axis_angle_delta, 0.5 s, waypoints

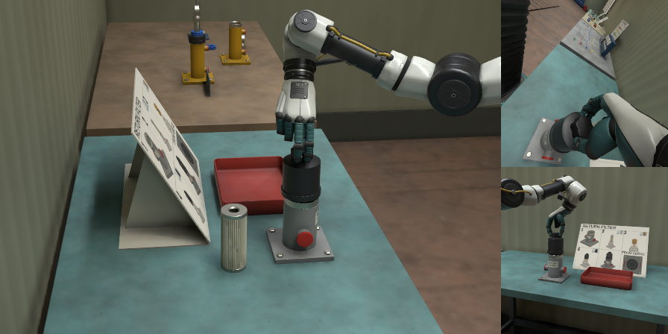R 595 -309 225, 0 0 -100, 5 100 0, 37, tips 14 20 124, 24 72 125, 6 73 126, -10 43 56, -22 42 51. Base. Camera 665 947 783, 2 -90 -43, -100 -4 2

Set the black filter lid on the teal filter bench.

position: 0.0 0.7 6.2; rotation: -0.01 -0.01 -1.00 18.5; gripper: 2.2; thumb: 0.2 2.8 -0.8; index: -0.2 -1.3 -0.3; middle: 0.0 -1.4 -0.5; ring: 0.0 0.0 0.0; little: 0.0 0.0 0.0
base: 0.0 0.0 0.0
